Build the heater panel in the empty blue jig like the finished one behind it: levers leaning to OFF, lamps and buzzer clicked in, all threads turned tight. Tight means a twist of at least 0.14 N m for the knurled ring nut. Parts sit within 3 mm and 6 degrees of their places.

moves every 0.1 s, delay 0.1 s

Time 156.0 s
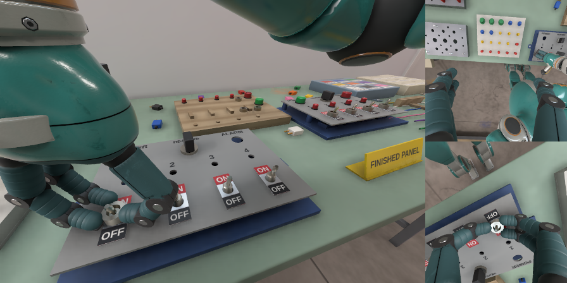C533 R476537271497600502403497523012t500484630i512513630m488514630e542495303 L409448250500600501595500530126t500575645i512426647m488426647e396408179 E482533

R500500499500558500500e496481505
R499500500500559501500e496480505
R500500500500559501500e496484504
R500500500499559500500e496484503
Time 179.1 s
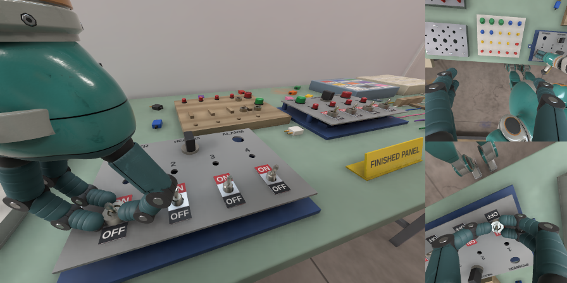C533 R476537271500600500400500508012t500485629i512513632m488515631e540478307 L409447250500600501595500530126t500575645i512426647m488426647e396408179 E482533

Ri500482487m500480488
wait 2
Rt500516490i500486490m500485491
Rt500506497i500495497m500494497
Rt500499500i500501500m500501500
Rt500498500i500502500m500502500
Rt500496500i500504500m500504500
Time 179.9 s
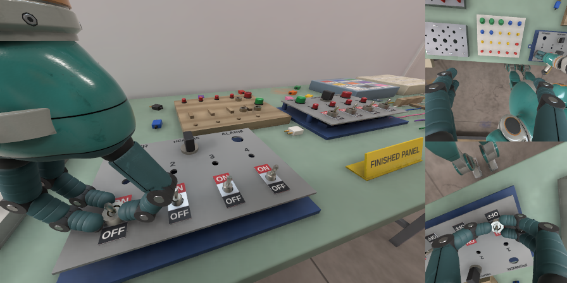C533 R476537271500600500400500503014t500484630i512513632m488516631e540478307 L409447250500600501595500530126t500575645i512426647m488426647e396408179 E482533

Rt500496500i500504500m500504500
Rm500502500
Rt500499500i500503500
Ri500501499
Rt500501500m500499499
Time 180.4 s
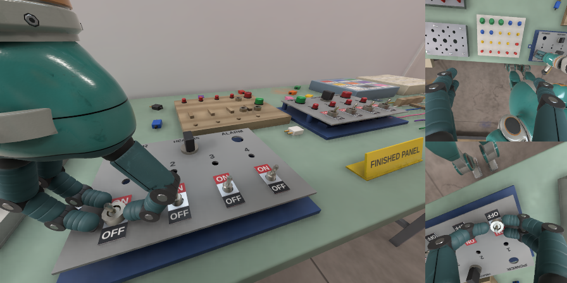C533 R476537271500600500400500503020t500481629i512518631m488518631e540478307 L409447250500600501595500530126t500575645i512426647m488426647e396408179 E482533

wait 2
R500495500
R500488500
R500478500
R501471501
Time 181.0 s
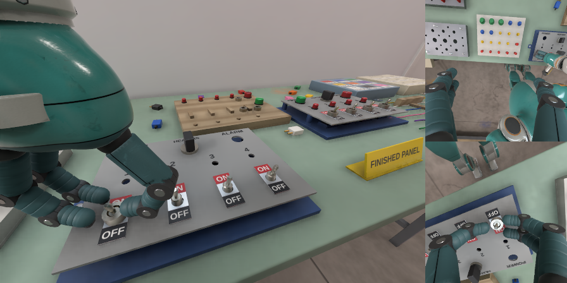C533 R476534271500600500400500503020t500481629i512518631m488518630e540475307 L409447250500600501595500530126t500575645i512426647m488426647e396408179 E482533

R503466506500498500500
R506468514500494500500t500498500i500502500m500502500
R512476527500489500500
R517485540500484499500i500502500
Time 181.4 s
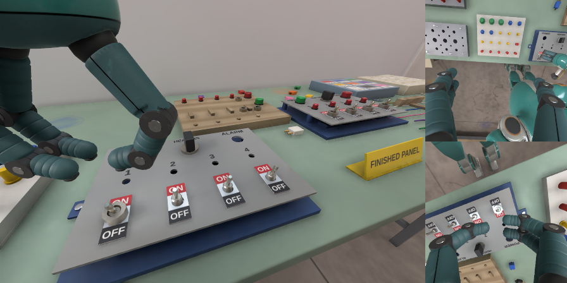C533 R478520276499600501400499496021t500480630i512518631m488519630e546467309 L408447250500600501595500530126t500575645i512426647m488426647e396408179 E482533

R522493550500480499500
R525498557500477500500
R526500559500475500500
R525501558500475499500
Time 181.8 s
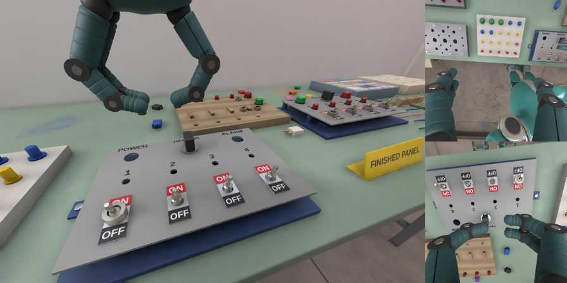C533 R487517298499600500406499466023t500479629i512520631m488520630e562466310 L409447250500600501595500530126t500575645i512426647m488426647e396408179 E482533

R525500559500475499500
R526500559501475500500
R526500558501475500500
R525501557501475499500
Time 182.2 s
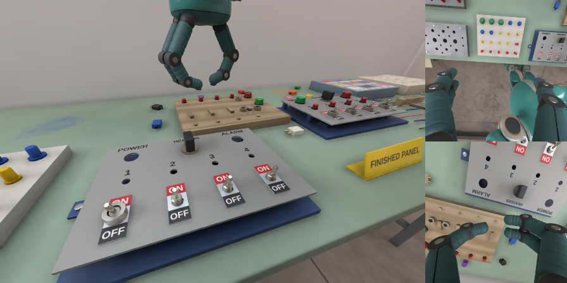C533 R497517321500600500422499437024t500479629i512520631m488520630e570466310 L408447250500600501595500530126t500575645i512426647m488426647e396408179 E482533

R525500558501475499500
R525500558500475500500
R525500558500475500500
R525501556501476500500
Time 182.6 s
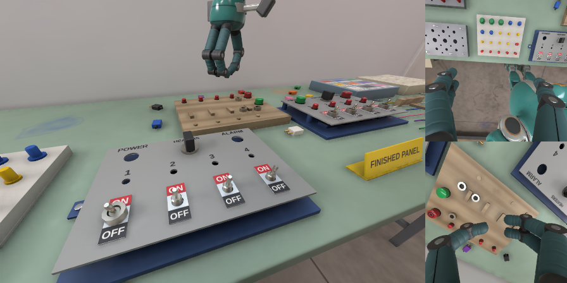C533 R510517350500600499454499411024t500479629i512520631m488520630e571466310 L409447250500600501595500530126t500575645i512426647m488426647e396408179 E482533

R522505551501478499500
R517510543501481499500
R512518531501486500500
R507526518501491500500
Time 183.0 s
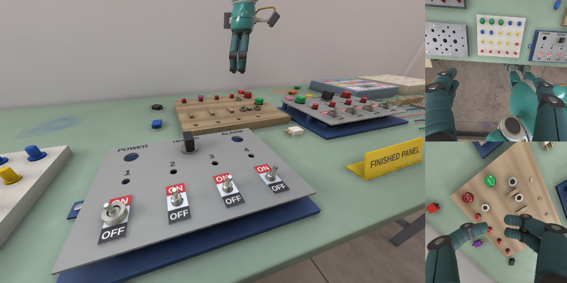C533 R519520371500600499482499402024t500479629i512520631m488520630e560467310 L408447250500600501595500530126t500575645i512426647m488426647e396408179 E482533

R503529508
R500528502
R499521500
R499513500
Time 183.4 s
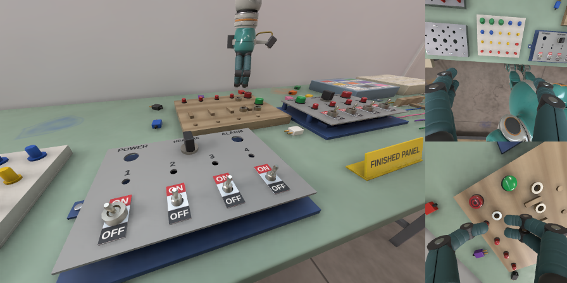C533 R520532374500600499488499401024t500479629i512520631m488520630e558472310 L409447250500600501595500530126t500575645i512426647m488426647e396408179 E482533

R499505500
hold
hold
hold
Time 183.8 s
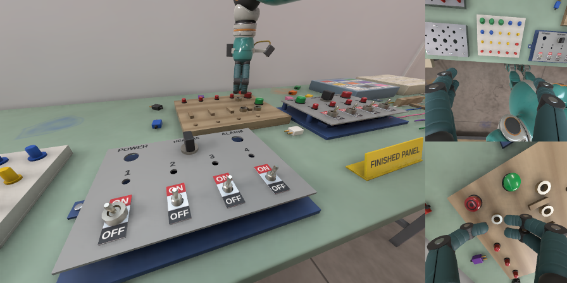C533 R520534374500600499488499401024t500479629i512520631m488520630e558473310 L409447250500600501595500530126t500575645i512426647m488426647e396408179 E482533

R500504500
R500509501
R500513501501499500500e499503500
R501514500
R501510500
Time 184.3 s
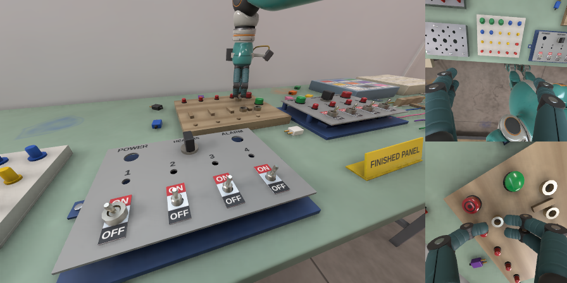C533 R520539374500600500489500401024t500479629i512520631m488520630e558475310 L408447250500600501595500530126t500575645i512426647m488426647e396408179 E482533

R500506500
hold
hold
hold
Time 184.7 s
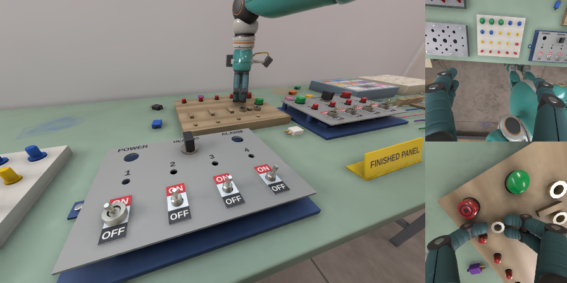C533 R520541374500600500488500401024t500479629i512520631m488520630e557476310 L408448250500600501595500530126t500575645i512426647m488426647e396408179 E482533

Rt500506500i500495500m500495500
hold
Ri500495500m500495500
Rt500503500i500495500m500495500
R500501500t500498500i500495500m500499500
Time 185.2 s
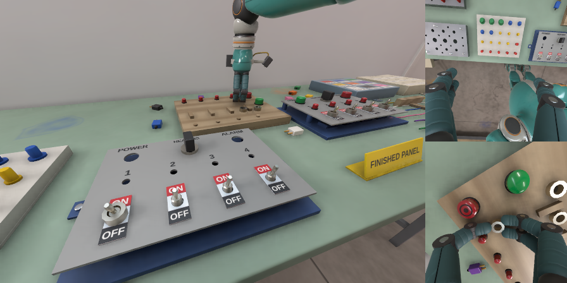C533 R520541374500600500488500401013t500485630i512514631m488515631e557476310 L409448250500600501595500530126t500575645i512426647m488426647e396408179 E482533

Ri500495500m500501500
R500502500t500501499i500499499m500499499
Rt500503498m500498499
Rt500503499
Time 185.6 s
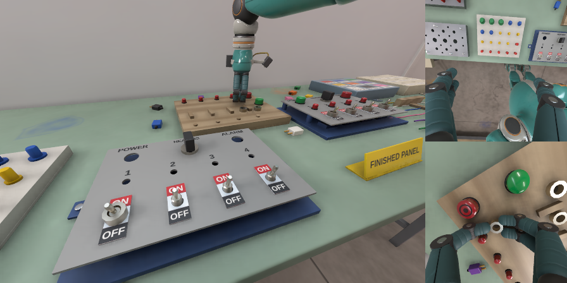C533 R520541374500600500488500401013t500484629i512512630m488514630e557476310 L409448250500600501595500530126t500575645i512426647m488426647e396408179 E482533

Rm500498500
Ri500499500
Rt500503499m500497500
Rm500497499
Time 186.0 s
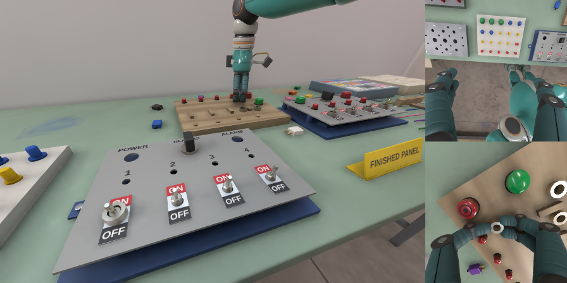C533 R520541374500600500488500401012t500484629i512513630m488514630e557476310 L409448250500600501595500530126t500575645i512426647m488426647e396408179 E482533

Ri500498499
hold
R500498500
R500494500
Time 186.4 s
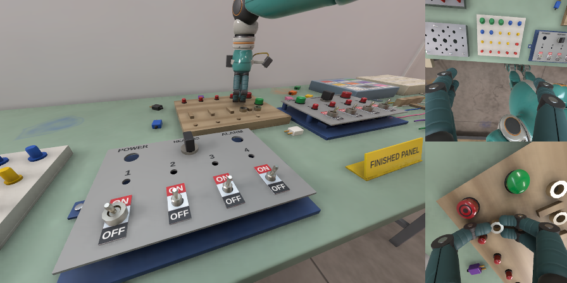C533 R520541374500600500489500401012t500484629i512513630m488514630e557476310 L408448250500600501595500530126t500575645i512426647m488426647e396408179 E482533

R500485501
R500476500t500502500i500499500
R500468499
R499463498499499500500
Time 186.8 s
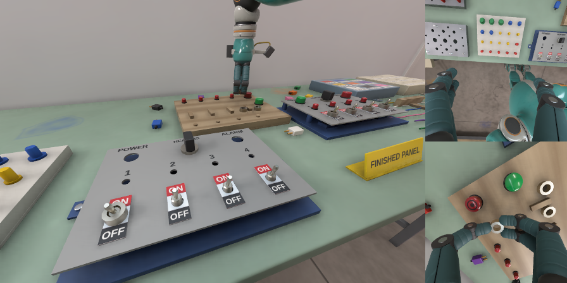C533 R520532374500600500488500401012t500484630i512513631m488514631e559471310 L409447250500600501595500530126t500575645i512426647m488426647e396408179 E482533

R497463492499495500500t500502499
R494470482500490500500
R490480470500484500500
R486489457500478500500e529494498
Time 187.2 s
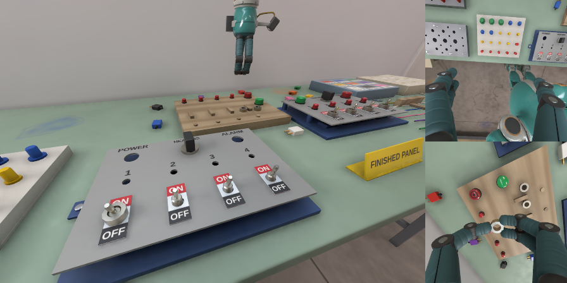C533 R517518366500600500503500400012t500484629i512513631m488514631e566465310 L409448250500600501595500530126t500575645i512426647m488426647e396408179 E482533

R484496449499473500500i500498499
R482499443499470500500t500503499
R481501442499469500500
R481500441499468500500
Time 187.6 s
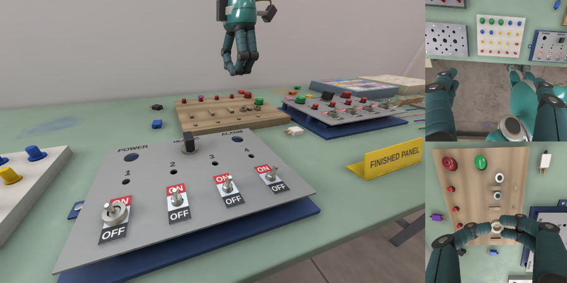C533 R510517342500600501545501411012t500485629i512513631m488514631e576465309 L408448250500600501595500530126t500575645i512426647m488426647e396408179 E482533

R481500442499468500500m500496498
R480501442499468500500e497499501
R480501441499469500500
R480500441499469500500
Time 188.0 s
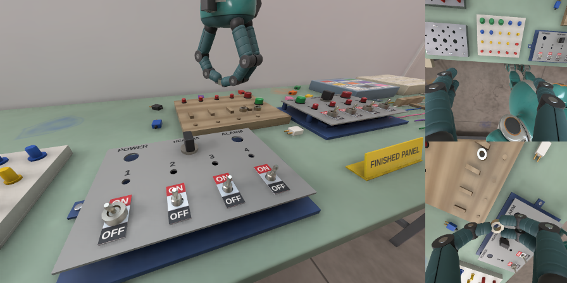C533 R502517316500600501582500442012t500485629i512513631m488514631e575465309 L408448250500600501595500530126t500575645i512426647m488426647e396408179 E482533

R481499443499469500500
R481500442499469500500
R482501444499471500500
R483503447499472500500
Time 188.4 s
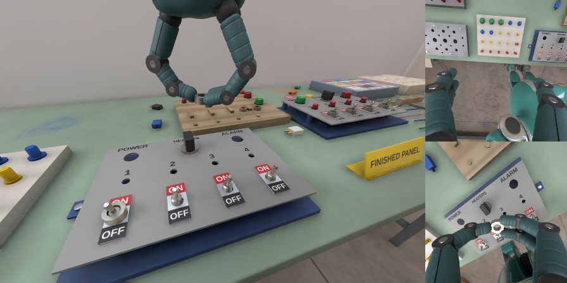C533 R494517291500600500599500485012t500485629i512513631m488514631e565467310 L409447250500600501595500530126t500575645i512426647m488426647e396408179 E482533

R485508455499476500500
R489516467499482500500
R494522479500489500500
R497524490500495500500
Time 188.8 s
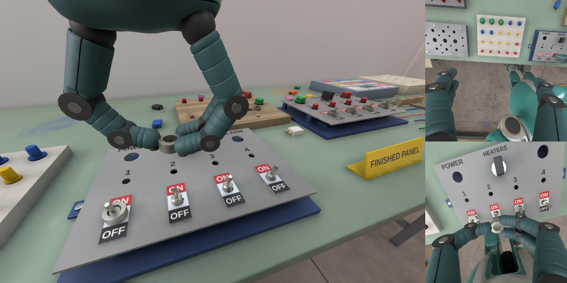C533 R489523276500600500599500514012t500485629i512513631m488514631e555471310 L409447250500600501595500530126t500575645i512426647m488426647e396408179 E482533

R499521497
R500515500
R500508500
R500503500
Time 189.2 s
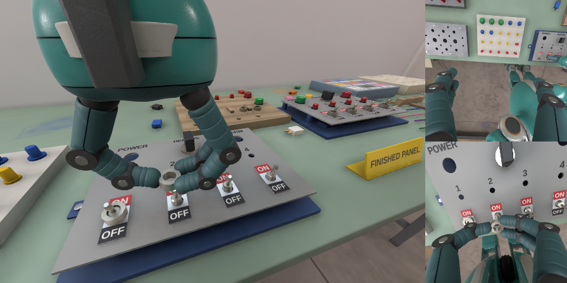C533 R489530275500600500599500515012t500485629i512513631m488514631e554475310 L409447250500600501595500530126t500575645i512426647m488426647e396408179 E482533

hold
hold
R501501500500496499500
R501502500500491498500
R501503500500489498500
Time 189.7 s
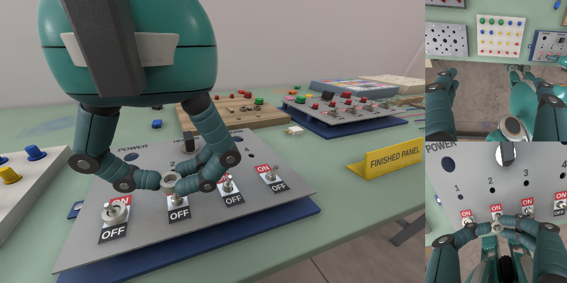C533 R489531275501600500598499519012t500485629i512513631m488514631e554475310 L409447250500600501595500530126t500575645i512426647m488426647e396408179 E482533

R501505500500489498500
R501507500500493498500
R500508500500497499500
R499508501
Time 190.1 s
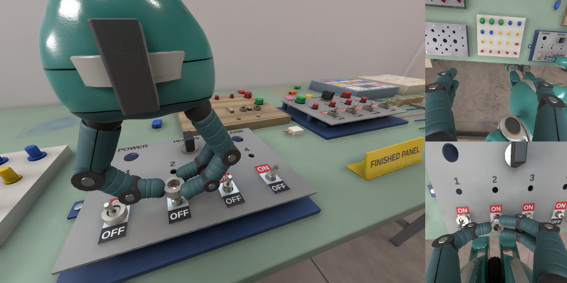C533 R490533275504600500595496531012t500485629i512513631m488514631e553476309 L409447250500600501595500530126t500575645i512426647m488426647e396408179 E482533

R499507502
R500505502
R500504501
R500504501
